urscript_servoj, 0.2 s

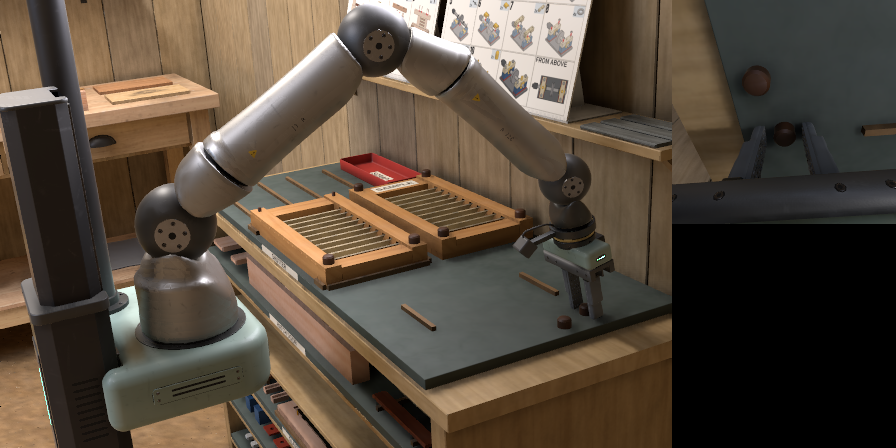R joints 20 46 4 90 2 33 -20, 635 -176 33, 20 0 -98, -1 100 0, 36. Torso joints 480. Base. Camera -213 -1183 640, 37 87 -33, 91 -41 -8
servoj([0.3550, 0.8100, 0.0657, 1.5649, 0.0283, 0.5778, -0.3455])
rq_move(172)
set_torso([0.480])
set_base([0.000, 0.000, 0.0000])

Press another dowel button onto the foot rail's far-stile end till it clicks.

servoj([0.3548, 0.8096, 0.0657, 1.5653, 0.0283, 0.5765, -0.3451])
